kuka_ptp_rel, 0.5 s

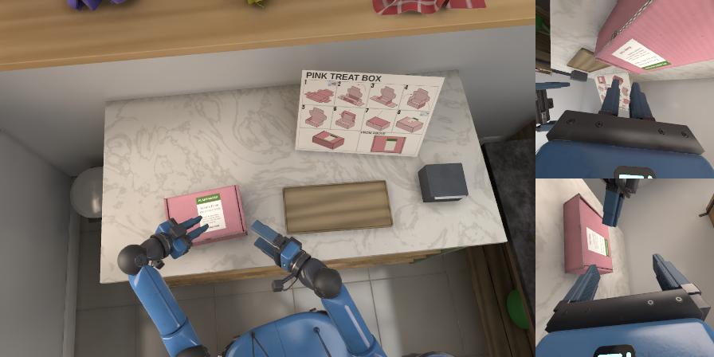R joints -15 -13 137 25 -50 79, 490 -29 206, 80 56 -21, 27 -3 96, 94. L joints 10 20 104 54 -101 -56, 581 120 154, 29 -76 -59, 93 36 0, 21. Torso joints 643. Base. Camera 298 4 1292, 30 -9 -95, -32 -95 0

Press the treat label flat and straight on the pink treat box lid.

R: PTP_REL {A1 0.27, A2 -0.10, A3 0.05, A4 0.37, A5 -0.02, A6 -0.27}
L: PTP_REL {A1 8.28, A2 3.64, A3 2.07, A4 5.08, A5 -9.00, A6 1.31}
L: GRIP(94.0)
